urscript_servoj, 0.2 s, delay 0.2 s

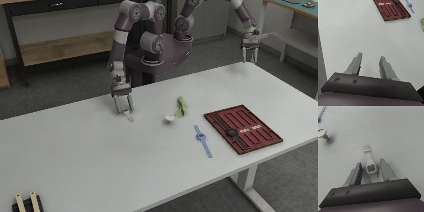R joints 104 -4 69 98 -83 -40 -156, 123 -539 21, 55 -44 -71, -62 -79 0, 52. L joints 10 20 28 92 -114 -48 -124, 520 118 113, 31 -63 -71, -89 -45 0, 52. Torso joints 559. Base. Camera 890 -1516 869, -42 71 -56, 86 51 1
servoj([1.8081, -0.0753, 1.1985, 1.7186, -1.4553, -0.7019, -2.7186]) # right
rq_move(113) # right
servoj([0.1786, 0.3577, 0.4907, 1.6091, -1.9837, -0.8298, -2.1703]) # left
rq_move(115) # left
set_torso([0.559])
set_base([0.000, 0.000, 0.0000])

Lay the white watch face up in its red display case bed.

servoj([1.8086, -0.0800, 1.1988, 1.7229, -1.4556, -0.7005, -2.7196]) # right
rq_move(121) # right
